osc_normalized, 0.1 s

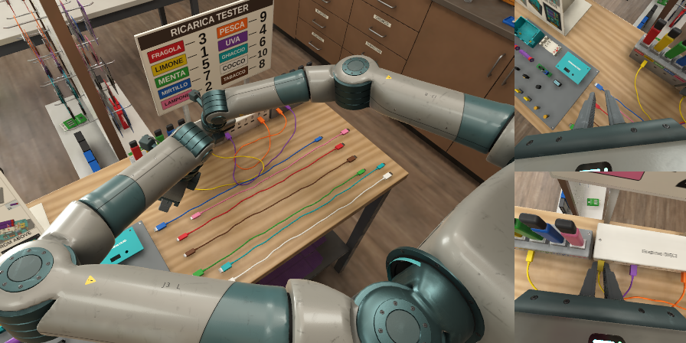R 767 140 52, 37 0 -93, 1 -100 0, 15. L 588 349 141, 27 28 -92, 72 -69 0, 23. Base. Camera 90 423 876, 49 -35 -80, -57 -82 1

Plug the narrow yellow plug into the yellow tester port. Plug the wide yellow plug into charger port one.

[-0.012, 0.005, -0.001, -0.002, 0.010, 0.000, 0.61, -0.003, -0.007, -0.007, 0.000, 0.000, 0.028, 0.70, 0.000, 0.000, 0.000]
